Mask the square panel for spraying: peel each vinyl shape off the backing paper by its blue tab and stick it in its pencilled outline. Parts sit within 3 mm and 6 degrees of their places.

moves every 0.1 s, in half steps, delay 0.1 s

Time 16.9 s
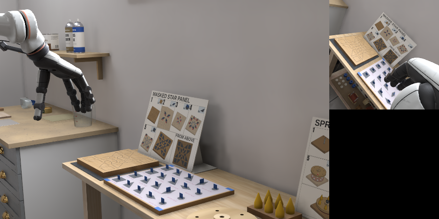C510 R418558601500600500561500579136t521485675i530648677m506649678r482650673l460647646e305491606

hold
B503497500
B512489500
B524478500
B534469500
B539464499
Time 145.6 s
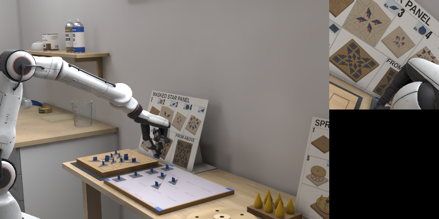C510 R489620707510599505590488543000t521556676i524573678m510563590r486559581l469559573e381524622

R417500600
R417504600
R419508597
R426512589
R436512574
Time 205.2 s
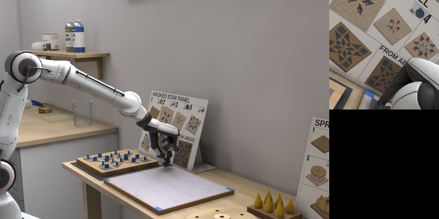C510 R499627697510599506588489545000t522558676i524575678m509562593r486558582l470558574e386525622

R470470535500484500500m500502498r499502498
R465482541500484500500
R462492544502484501500
R462500547502482501500t501509498r500502499
R462500547502482501500
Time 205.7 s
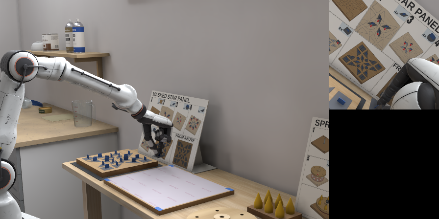C510 R491620708509599507580489559000t522558676i524575678m509564589r486560580l469559572e383524622

R464498545502482501500
R464498545502480501500
R462498544502480501500
R461498545502480501500
R462498544503480500500
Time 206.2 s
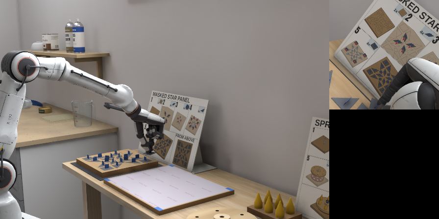C510 R481621721507599508568489573000t522558676i524575678m509564589r486561579l469559572e383525624

R464498545503478500500
R464498545502476501500
R464498545502474501500
R464498545502472501500
R462496544502470501500
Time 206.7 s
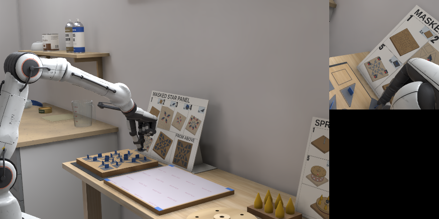C510 R471620734506599510550489586000t522558676i524575678m509564589r486561579l469559572e384526628

R462498544502468501500
R464498545502464501500
R465500544502458501500
R465500544503452503500
R465504544503446503500
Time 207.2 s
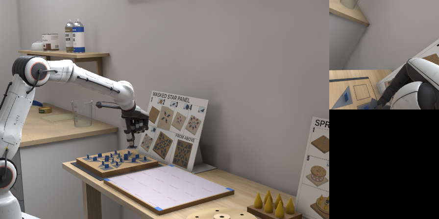C510 R461620747502599511517489598000t522558676i524575678m509564589r486561579l469559572e388529634

R468508544500442503500
R472512539500440503500
R475512532500442503500
R483510520500456503500
R491506511500470503500
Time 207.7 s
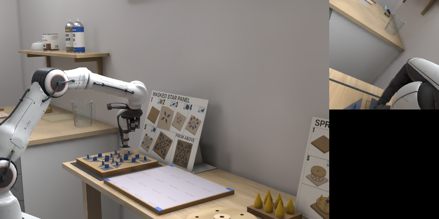C510 R453623757497599510470489595000t522558676i524575678m509564589r486561579l469559572e400541647

R496502502
R498500499500496503500
hold
hold
hold
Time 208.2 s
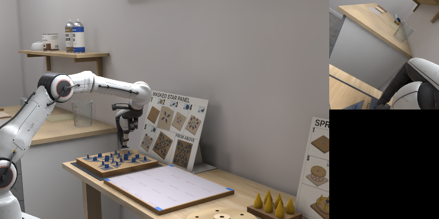C510 R451624759494599509457489590000t522558676i524575678m509564589r486561579l469559572e404546651

hold
R501498498
hold
hold
R500498497
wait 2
R503508497501498498500
R504518495
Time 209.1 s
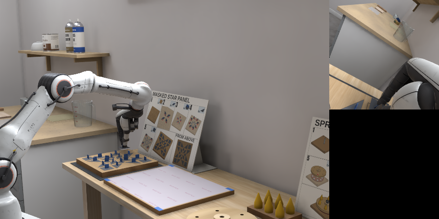C510 R452624759494599510457489590000t522558676i524575678m509564589r486561579l469559572e404546651

R504522495
R501516496
R500512497
R500508497
R498506499
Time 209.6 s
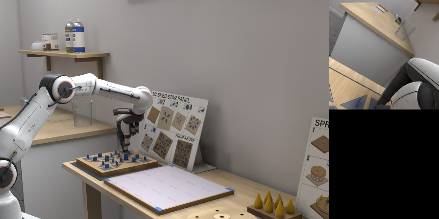C510 R453629758494599510456489589000t522558676i524575678m509564589r486561579l469559572e405547652

R498506499
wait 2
R500504497t501507498i501493498
R500502497t500502499i500498499
Rt500499500i500501500
Rt500498500
Rt500498500i500501500
Rt500497500i500502500
R498498499t500493500i499506499m500499502r500499502l500499502
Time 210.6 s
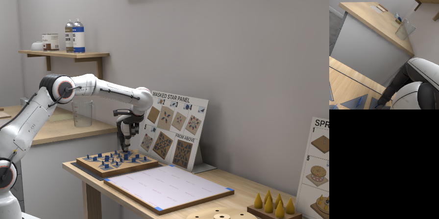C510 R453630758494599510456489589000t521557676i524577679m509564589r486561579l469559572e405547652

R498496499t500490501i499508500m500501505
R498488499t500490501i499506500m500499507r500497508l501497507
R500476497t500492501m499498511r500498506l501498505
R501456490500504500500t500499500
R501440477500510500500t500502500m500500503r500498505l500500502
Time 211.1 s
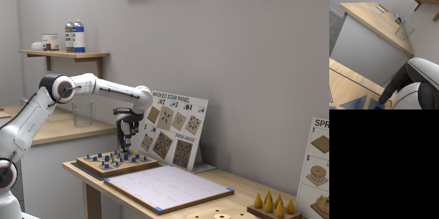C510 R452627758494599510456489589007t521546677i523585678m509563598r486558586l469556579e405547651

R501430450500514500500t500503500m500500503l501500502
R503424426500516500500t500502500r500499504l501500502
R505420409500518500500r500500502l501500502
R504422400497520500500m500500501r500501502l500500503
R504428398497518500500m500500501
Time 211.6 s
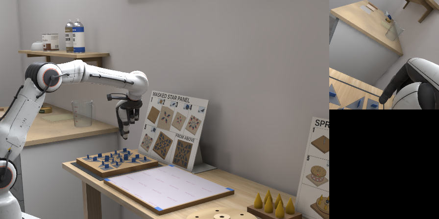C510 R454609743496599511469488594004t521548677i523585678m509562604r486556592l470556582e395534638

R505434396499518502500l500500502
R504454398499518502500
R504474398496518502500
R504490398496518502500
R504496398497520500500
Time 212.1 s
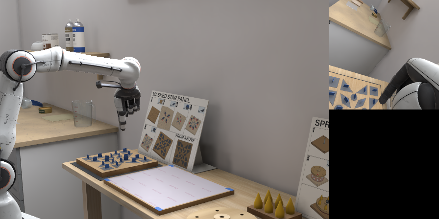C510 R455595719498599512484487598004t521548677i523585678m509562605r486557593l469556584e380523619

R504500398497520500500
R504500398496518502500
R505502396496518502500
R504500398497518500500
R504500400497518500500
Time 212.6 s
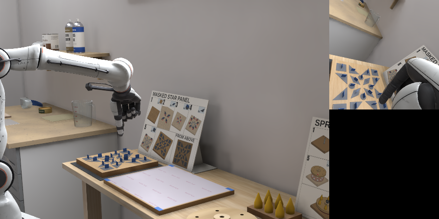C510 R456594691499599512503488599004t521548677i523585678m509562605r486557593l469556584e365520608

R505500399497518500500
R505502412496516502500
R504502427496516502500
R503500450496512502500
R500500469
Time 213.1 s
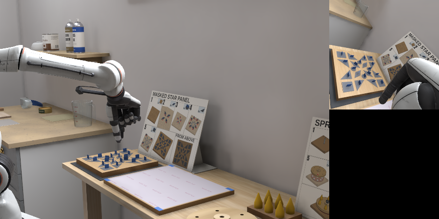C510 R457594664502599512521487597004t521548677i523585678m509562605r486557593l469556584e353520605

R500500484
hold
hold
hold
hold
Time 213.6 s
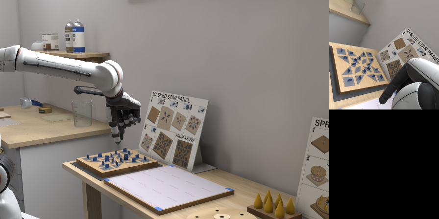C510 R457594660501599511523489597004t521548677i523585678m509562605r486557593l469556584e352520605

Rt500497500i499503500
Rt500492500i499508500
Rt500487500i499514500
Rt500486500i499515500
hold
